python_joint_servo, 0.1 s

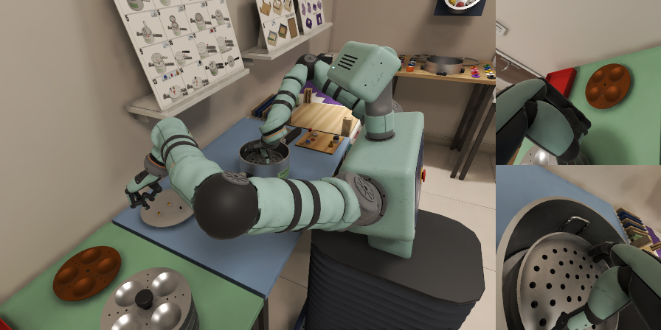R joints 124 42 -103 118 -130 110 -67, 454 -84 84, -4 4 -100, 64 -77 -5, 81, tips 12 -15 98, 17 106 91, 4 105 92. L joints 142 89 -122 109 -131 98 -118, 533 390 217, 0 0 -100, -64 -77 0, 0, tips 18 -37 68, 15 -40 104, 5 -37 63. Torso joints 166. Base. Camera 29 708 685, 44 -70 -56, -86 -50 -5
right.servo_j([2.167, 0.733, -1.790, 2.060, -2.262, 1.914, -1.164])
right.gripper.move(0.081)
right.move_thumb(0.012, -0.015, 0.098)
right.move_index(0.017, 0.106, 0.091)
right.move_middle(0.004, 0.105, 0.092)
left.servo_j([2.484, 1.561, -2.127, 1.895, -2.293, 1.716, -2.061])
left.gripper.move(0.000)
left.move_thumb(0.018, -0.037, 0.068)
left.move_index(0.015, -0.040, 0.104)
left.move_middle(0.005, -0.037, 0.063)
torso.move(0.166)
base.move(0.000, 0.000, 0.000)

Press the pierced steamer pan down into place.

right.servo_j([2.159, 0.732, -1.784, 2.055, -2.258, 1.907, -1.164])
right.move_thumb(0.014, -0.045, 0.070)
right.move_index(0.018, 0.117, 0.084)
right.move_middle(0.003, 0.124, 0.080)
left.servo_j([2.485, 1.561, -2.127, 1.894, -2.292, 1.716, -2.063])
left.move_index(0.014, -0.040, 0.104)
